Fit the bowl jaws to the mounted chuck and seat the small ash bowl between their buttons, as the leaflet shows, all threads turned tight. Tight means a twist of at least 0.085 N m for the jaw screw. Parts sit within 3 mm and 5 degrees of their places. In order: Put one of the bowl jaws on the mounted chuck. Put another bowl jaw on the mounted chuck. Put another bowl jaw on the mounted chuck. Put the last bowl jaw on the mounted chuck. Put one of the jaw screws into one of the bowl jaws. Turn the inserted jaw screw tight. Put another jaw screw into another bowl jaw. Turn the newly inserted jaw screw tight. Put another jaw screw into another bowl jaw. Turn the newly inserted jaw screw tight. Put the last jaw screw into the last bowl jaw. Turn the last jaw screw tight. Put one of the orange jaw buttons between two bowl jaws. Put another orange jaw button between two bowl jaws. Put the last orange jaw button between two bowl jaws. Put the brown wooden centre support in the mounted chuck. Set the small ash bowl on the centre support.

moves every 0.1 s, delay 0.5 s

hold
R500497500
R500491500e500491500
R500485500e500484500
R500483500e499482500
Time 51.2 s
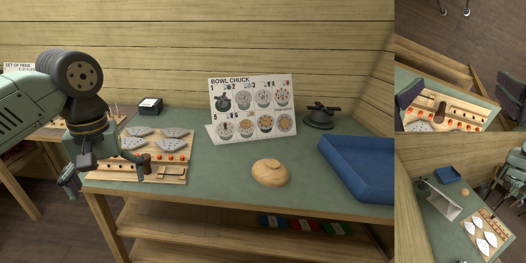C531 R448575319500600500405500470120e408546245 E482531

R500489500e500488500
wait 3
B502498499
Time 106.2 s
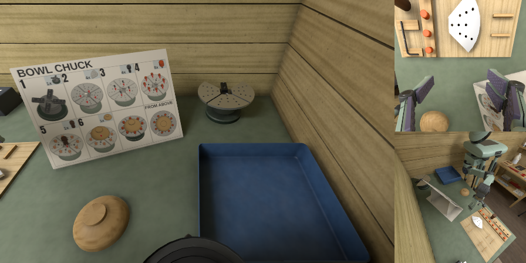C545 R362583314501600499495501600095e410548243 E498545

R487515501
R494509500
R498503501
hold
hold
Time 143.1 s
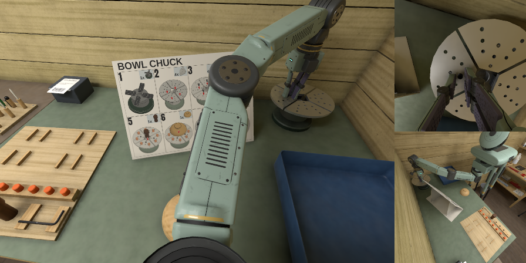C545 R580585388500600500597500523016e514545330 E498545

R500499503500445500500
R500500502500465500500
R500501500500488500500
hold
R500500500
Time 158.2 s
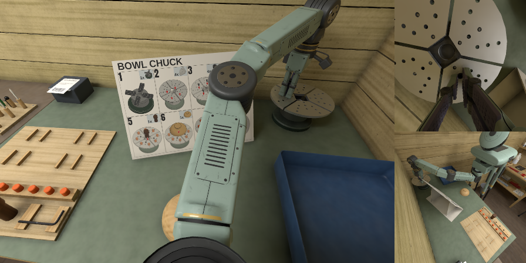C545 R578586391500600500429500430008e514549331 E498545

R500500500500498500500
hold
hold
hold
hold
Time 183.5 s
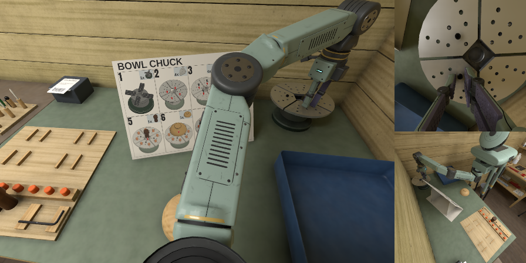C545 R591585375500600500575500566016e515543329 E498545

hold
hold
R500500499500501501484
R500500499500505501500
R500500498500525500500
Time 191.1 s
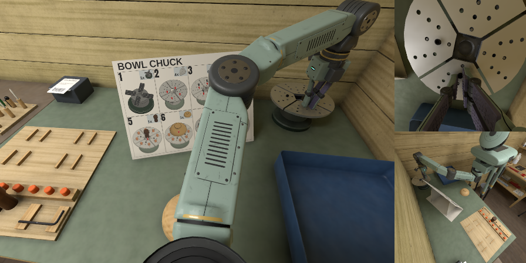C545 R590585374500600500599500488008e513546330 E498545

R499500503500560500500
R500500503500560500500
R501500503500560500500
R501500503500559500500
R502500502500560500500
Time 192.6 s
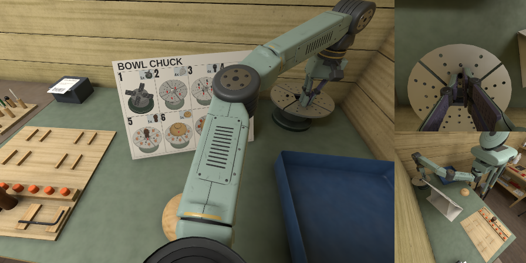C545 R590586377500600500402500521008e517550331 E498545

R498500501500453500500
R497500500500443500500
R496500499500440500500
R497500499500440500500
R497500499500439500500e495501501
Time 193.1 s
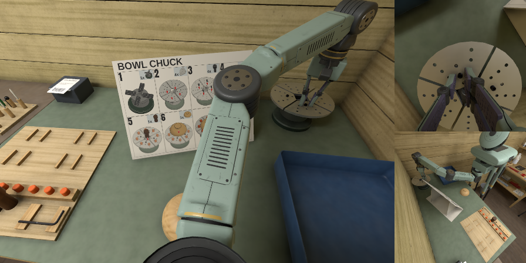C545 R591586377500600500412500548016e517550331 E498545

R498500498500440500500
R498501498500441500500
R499500497500440500500
R500500497500441500500
R501500497500441500500
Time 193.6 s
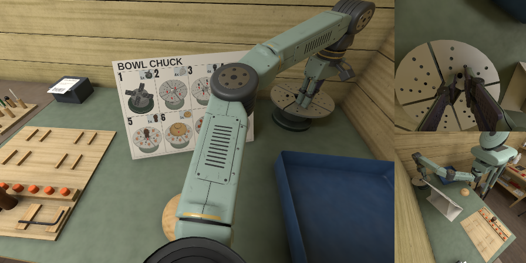C545 R589586377500600500412500452016e515549331 E498545

R501500497500440500500
R501500497500441500500
R502500497500440500500
R502500498500442500500
R503500499500441500500
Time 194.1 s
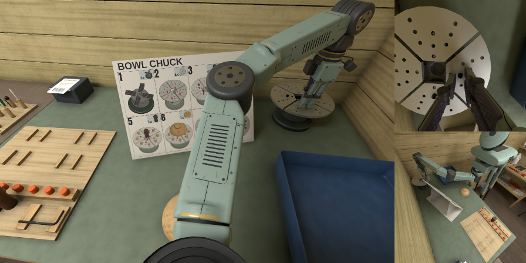C545 R588586376500600500505500400016e513549331 E498545

R503500500500441500500
R503500500500441500500
R503500501500440500500
R503500502500441500500
R503500502500441500500
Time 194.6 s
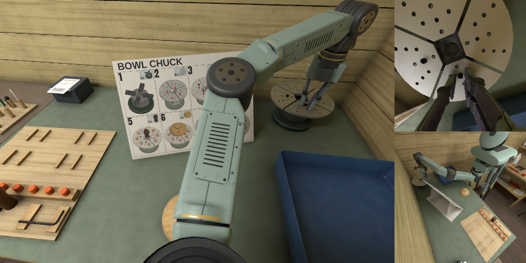C545 R589586374500600500596500471016e513546330 E498545

R502500502500440500500
R501500503500440500500
R500500503500444500500
R500500502500465500500
R500500500500488500500
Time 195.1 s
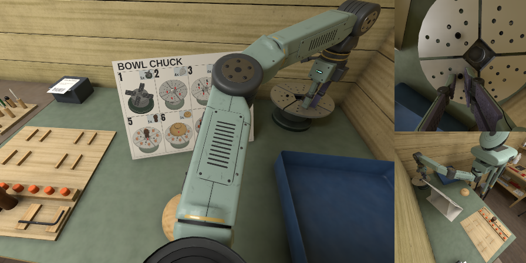C545 R591586375500600500576500565016e515544329 E498545

hold
R500500500
R500500500500501500484
hold
R500500500500504500500
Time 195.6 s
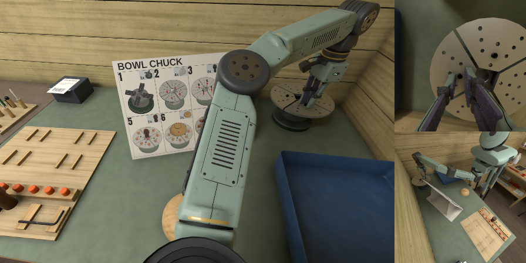C545 R591586376500600500489500599016e517542328 E498545

R500500499500523500500
R500500498500544500500
R499500498500553500500
R499500498500554500500
R498500498500555500500
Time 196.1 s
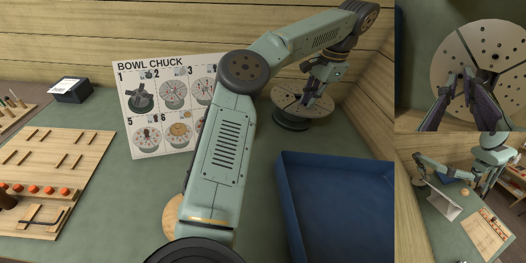C545 R591586376500600500488500599010e517542328 E498545

R498500498500556499500
R497500499500556499500
R497500500500557500500
R497500500500555501500
R497500501500554500500
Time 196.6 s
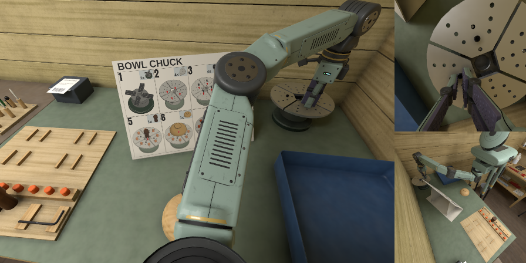C545 R591586375500600500558500581008e516543329 E498545

R497500501500555500500
R498500502500555500500
R498500502500556500500
R498500503500555500500
R499500503500556500500
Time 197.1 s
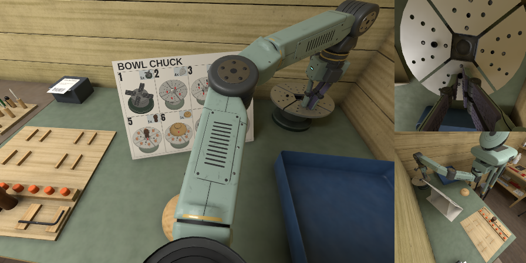C545 R590586374500600500599500490008e513545330 E498545

R499500503500554500500
R500500503500555500500
R501500503501557500500
R501500503501555500500
R502500503500555500500
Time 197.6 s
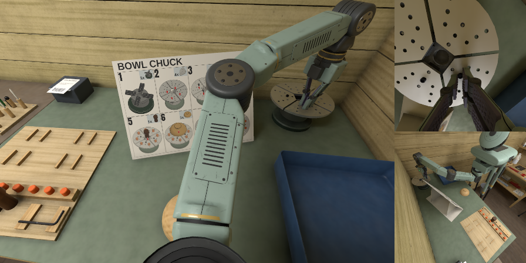C545 R589586375500600500541500409008e513548331 E498545

R502500502500548500500
R502500502500542500500
R502500501500537500500
R500500500500498500500
hold
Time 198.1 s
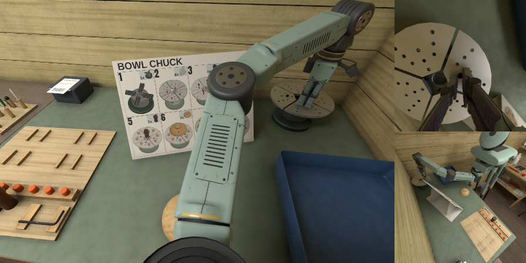C545 R589586377500600500442500418008e514549331 E498545

hold
hold
hold
R500500501500508500500
R501500501500514500500
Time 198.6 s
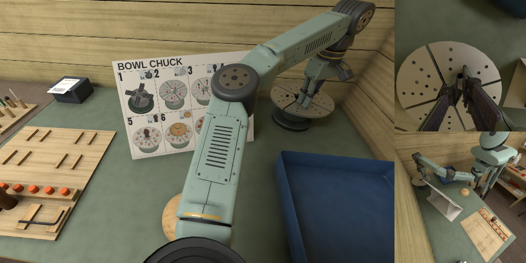C545 R589586377500600500408500461008e516550331 E498545

R501501501500511500500
R500501501
hold
hold
R500501501500500500510
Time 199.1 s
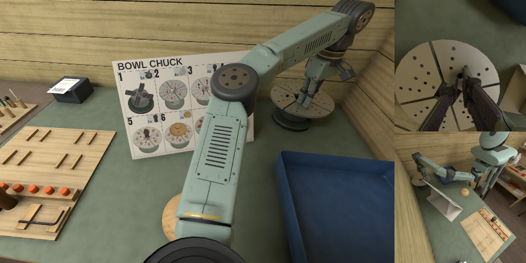C545 R589586377500600500407500462008e516550331 E498545

R500501501500500500509
hold
hold
R500496500
R500490500
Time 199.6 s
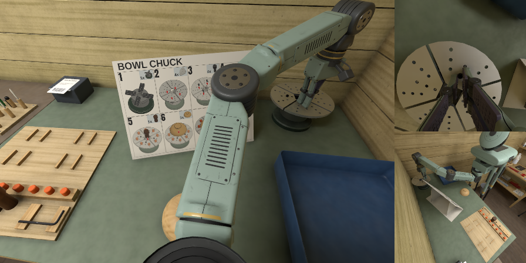C545 R590586377500600500405500468008e516550331 E498545

R494486498500499500500
R483487494500495500500
R467489489500490500507
R453491484500486500500
R444492481500483500500
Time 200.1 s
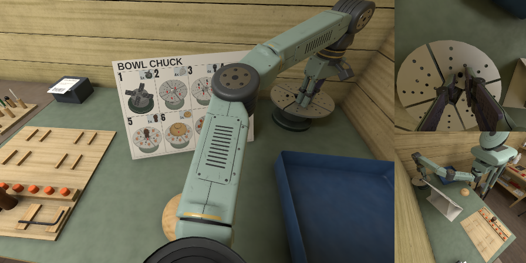C545 R589585377500600500405500468017e516549331 E498545

R438494479499481500500
R438495479499482500500
R438496479499481500500
R436496478498481500500
R437497479498481500500e441494474
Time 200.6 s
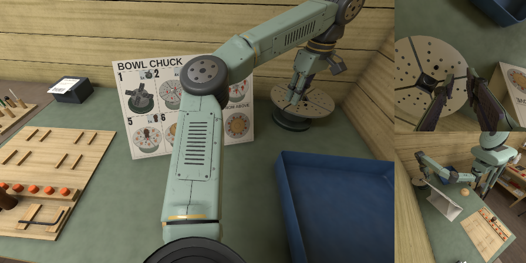C545 R573579372500600501412500453024e501546332 E498545

R438498479499481501500e443487465
R436498478499481501500e445489460
R437498478498481500500
R437499479498481500500
R437499479499481501500
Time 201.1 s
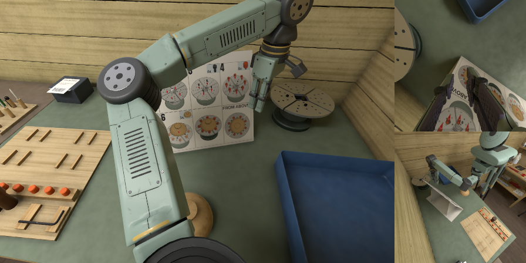C545 R540576360501600501433501426024e465545326 E498545

R436499478499481501500
R437500478499481500500e463502447
R436501478499480500500e469493438
R437500479499481500500e475495439
R437500479499481501500
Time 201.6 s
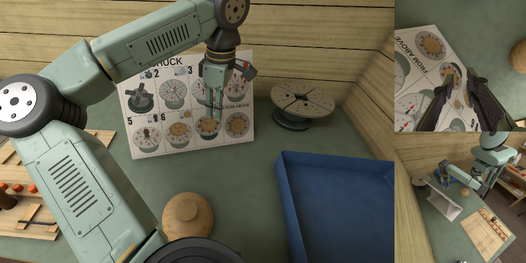C545 R506575349500600501463501407024e435542305 E498545

R438501479499481501500e484504446
R436502478499481500500e491495440
R437502478500481500500e495497443
R437503479500481501500e497503453
R437503479499481501500
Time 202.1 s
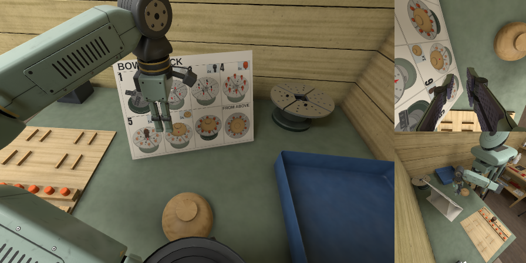C545 R472576337501600501498501400024e416542274 E498545

R436504479499481501500e502501462
R436504479500481501500e507493463
R437504479500481501500e507495470
R439505479500482501500e504501478
R437507479500481501500
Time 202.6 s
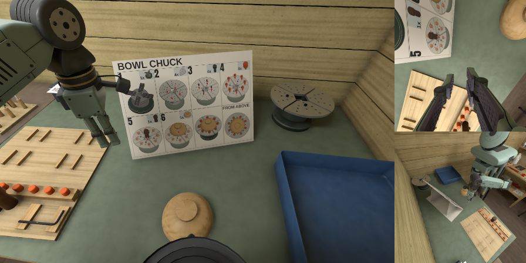C545 R438577325500600500533500406024e411543245 E498545

R438508480500481501500
R438509479500481501500
R438511479500482501500
R437513479500482501500
R440516481500482501500
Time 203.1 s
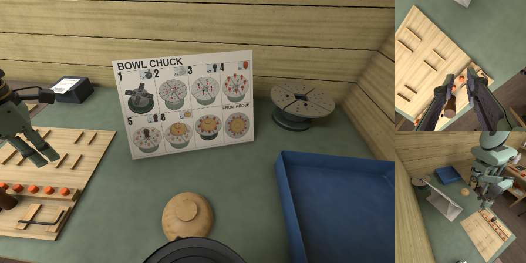C545 R404579313501600500564500423024e413543228 E498545

R444521482499483501500
R455526486499487501500
R470532492500491502500
R485530497500495502500
R495523500
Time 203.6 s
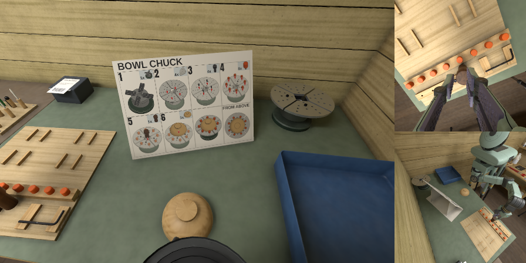C545 R370585302501600500586499450024e413547225 E498545

R499514501
R500508501
hold
hold
hold
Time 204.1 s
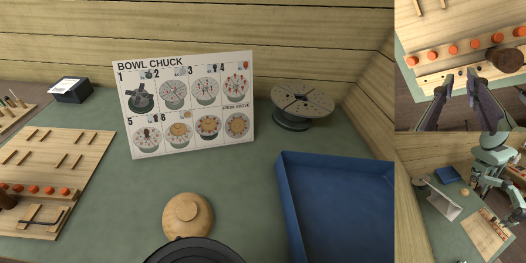C545 R353599296500600500594500467024e410554228 E498545

R500504500
R501508499500500500493
R501510499
R500508500
R500505500
R500503500501500500483
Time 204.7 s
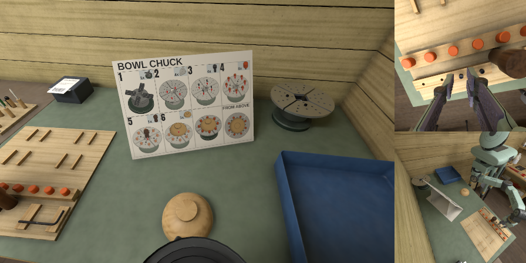C545 R353602296500600500594500466024e410556227 E498545

hold
hold
hold
hold
hold
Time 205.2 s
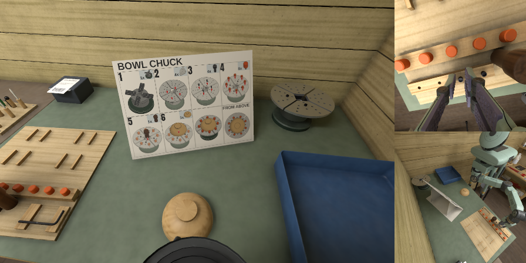C545 R353606296500600500594500466016e410558226 E498545

R500499500
R500492500
R500485500
R500482500
R501481501
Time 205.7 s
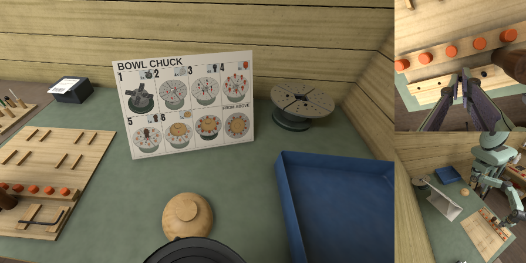C545 R353606296500600501594500466006e410558226 E498545

R505477502499497500500
R512474504499493500500
R525472508500485500500
R538471512500478499500
R546475514500473499500
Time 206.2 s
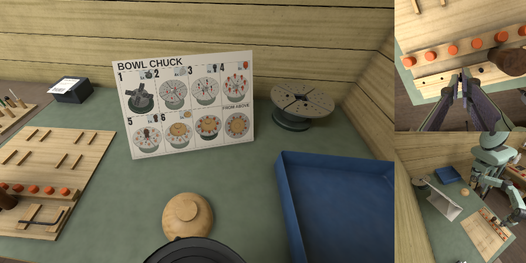C545 R353600296500600501594501467006e410556226 E498545

R549480515500470499500
R552485516500469499500
R553487517500469499500e505489499
R553489517500469499500e501497502
R554491518500468498500e499499505
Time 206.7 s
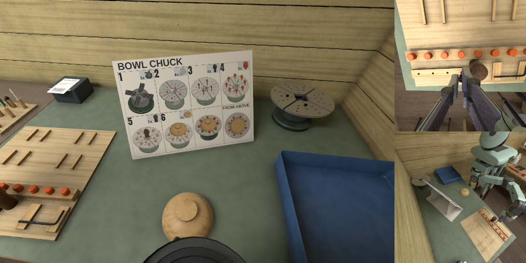C545 R366586300499600500600501492006e412547226 E498545

R554493518500468498500e496503509
R554495518500468499500e496502512
R553498517500469499500e497499514
R552499517500469499500e497498516
R545502515500473499500e497499517
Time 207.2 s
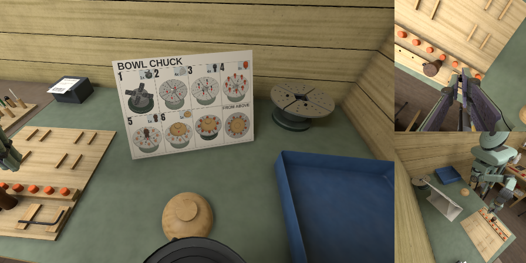C545 R394578309499600500588501548006e416540224 E498545

R538505513500478499500e498499515
R526508508500485499500e499499509
R516509505500490499500e496506507
R506506503e495509504
hold
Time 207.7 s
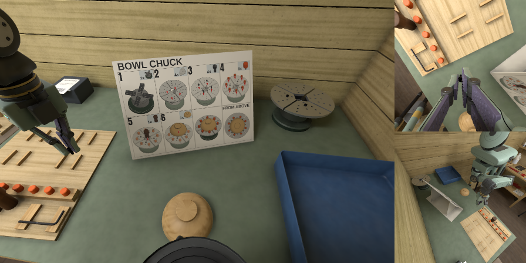C545 R423576318499600500547500588006e414539230 E498545

R500500500
hold
hold
B499495499
B498486497
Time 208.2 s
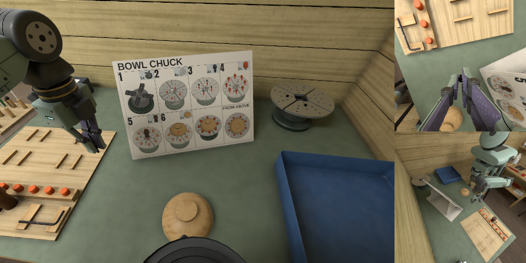C545 R433580321500600500528500596006e413541236 E498545

R501499500501500501500 B497477495
R502499500 B495470494
B494466493
B494465492
B495467493
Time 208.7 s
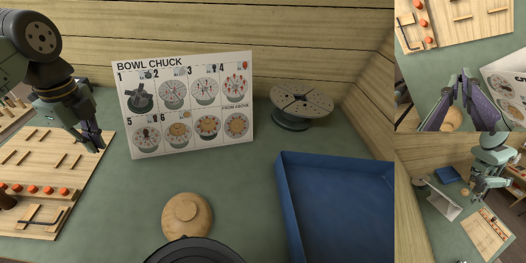C545 R433580321501600500528500596006e413541236 E498545

B496473494
B497481496
B499491498
hold
hold
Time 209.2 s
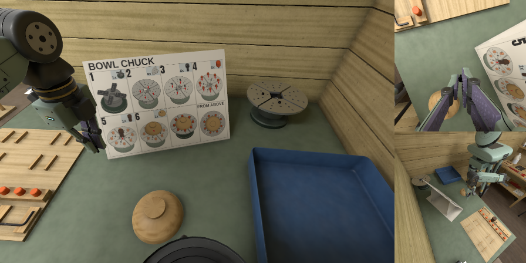C545 R432580321500600501528500596006e411541236 E498545

hold
hold
hold
hold
R509499504500499500500
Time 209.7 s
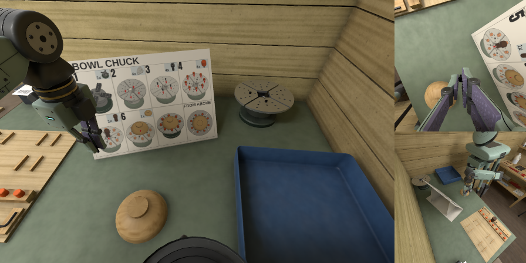C545 R433580321500600501528500596006e413541235 E498545

R519499510500498500500
R532498517500497500500e499497527
R544497522500496500500e498500539
R552497526500495500500e502498547
R558496529500494499500e506498555
R558496530500494499500e512493555
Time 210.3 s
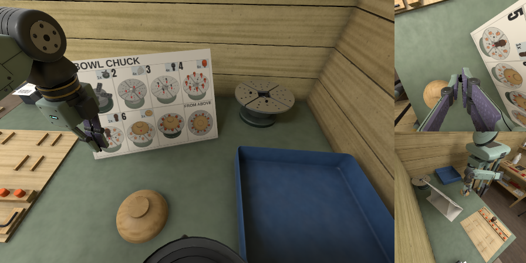C545 R435579323500600501527499596006e413540236 E498545

R558497530500494499500e519485551
R558497529501494500500e521492554
R559497529501494500500e524498557
R559497530501495499500e529500557
R558497530501495499500e533503555
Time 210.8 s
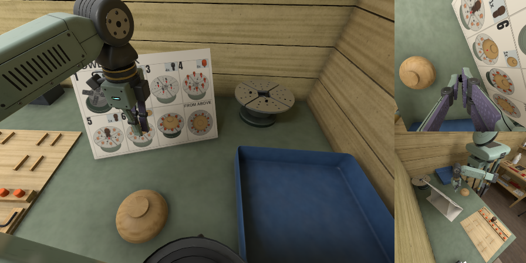C545 R461578336500600500518500598006e414538258 E498545

R557498530501494499500e537500549
R557499530500494499500e543494543
R558498530501494500500e548492539
R558498530501494500500e550494536
R559498531501494499500e553498534
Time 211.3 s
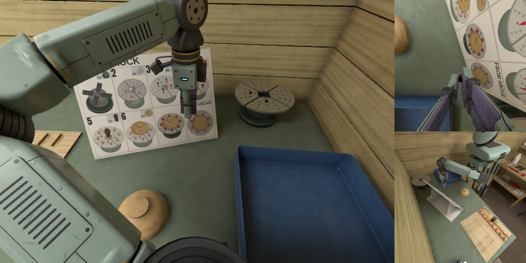C545 R493576352499600500508500600006e427534289 E498545

R558499531501494499500
R558500531502494500500
R557500530502495500500
R556501529501495500500
R554503529501494499500
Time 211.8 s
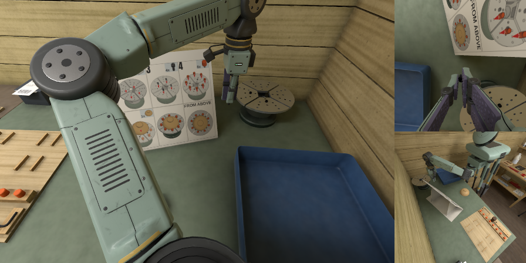C545 R524575368500600499497501600006e452532313 E498545

R546505525502495499500
R538506521502496500500
R525506515
R515507510501499500500
R505505506
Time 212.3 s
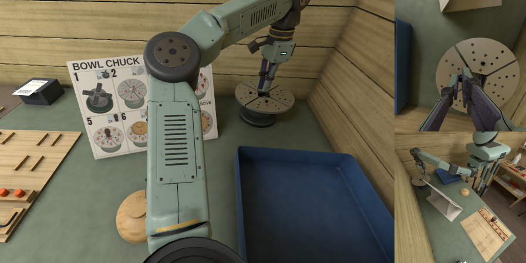C545 R556575384500600498486502599006e485534327 E498545

R501503503
hold
R500500501500499500500
hold
R500500500500500500500
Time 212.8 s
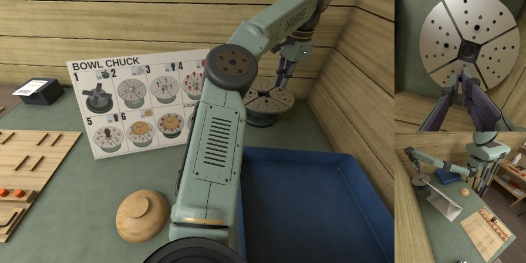C545 R571578392500600500481500598006e510540329 E498545

hold
R500502500500498500500
R500504500500495500500
R499506500500494500500
R499506500500494500500
R499505500500494500500
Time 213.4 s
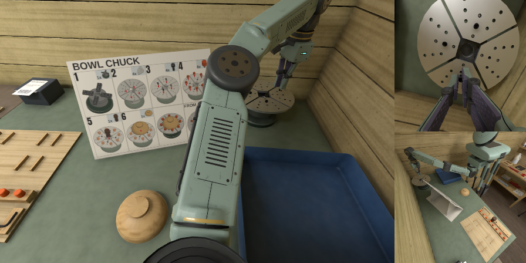C545 R572578392500600500480500598006e511540329 E498545

R500505500499495500500
R500505500500497500500
R500506500
R499505500
R500505500
